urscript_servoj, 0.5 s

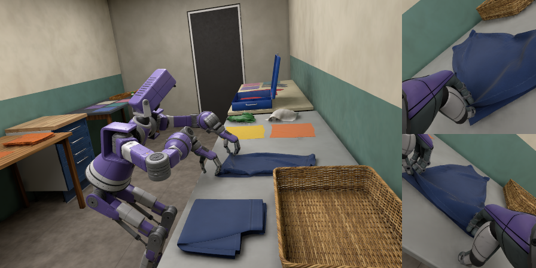R joints 116 43 -79 131 -130 95 -97, 484 -88 23, -2 0 -100, 100 -1 -2, 46, tips 15 17 124, 21 78 125, 4 77 125, -12 78 122. L joints 108 48 -68 115 51 -82 56, 569 136 23, 0 0 -100, -99 12 0, 5, tips 16 -39 123, 21 -59 125, 4 -59 125, -13 -58 122. Torso joints 256. Base. Camera 769 -1378 608, -23 93 -28, 97 20 -12
servoj([2.0199, 0.7559, -1.3778, 2.2948, -2.2681, 1.6573, -1.6883]) # right
rq_move(134) # right
set_thumb([0.015, 0.017, 0.124]) # right
set_index([0.021, 0.078, 0.125]) # right
set_middle([0.004, 0.077, 0.125]) # right
set_ring([-0.012, 0.078, 0.122]) # right
servoj([1.8909, 0.8299, -1.1929, 2.0078, 0.8894, -1.4229, 0.9798]) # left
rq_move(241) # left
set_thumb([0.016, -0.039, 0.123]) # left
set_index([0.021, -0.059, 0.125]) # left
set_middle([0.004, -0.059, 0.125]) # left
set_ring([-0.013, -0.058, 0.122]) # left
set_torso([0.256])
set_base([0.000, 0.000, 0.0000])

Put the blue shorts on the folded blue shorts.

servoj([2.0789, 0.7598, -1.3221, 2.3091, -2.1886, 1.6998, -1.6997]) # right
rq_move(116) # right
set_thumb([0.015, 0.013, 0.124]) # right
set_index([0.021, 0.081, 0.125]) # right
set_middle([0.004, 0.081, 0.125]) # right
set_ring([-0.012, 0.081, 0.122]) # right
servoj([1.9235, 0.8465, -1.1598, 2.0569, 0.9395, -1.4814, 0.9886]) # left
rq_move(174) # left
set_thumb([0.015, -0.025, 0.124]) # left
set_index([0.021, -0.069, 0.126]) # left
set_middle([0.004, -0.069, 0.125]) # left
set_ring([-0.013, -0.069, 0.122]) # left
